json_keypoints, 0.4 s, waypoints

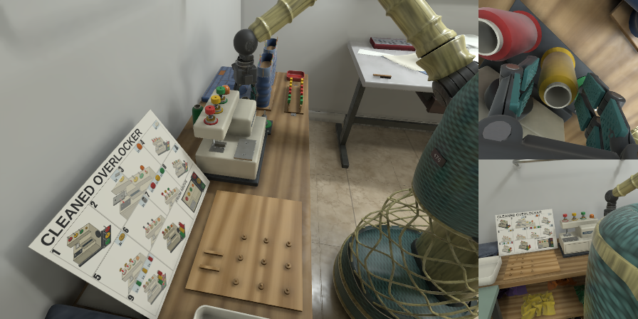R 774 -365 100, 0 0 -100, -95 -31 0, 60. Base. Camera 750 582 617, 4 -75 -66, -100 -5 0
{"arm": {"points": [774.3, -365.1, 219.7, 812.0, -352.4, 99.6, 735.6, -376.9, 99.8]}, "base": [0.0, 0.0, 0.000]}

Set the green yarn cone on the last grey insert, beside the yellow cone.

{"arm": {"points": [794.0, -360.2, 321.1, 827.9, -340.4, 200.9, 758.3, -380.1, 201.4]}}
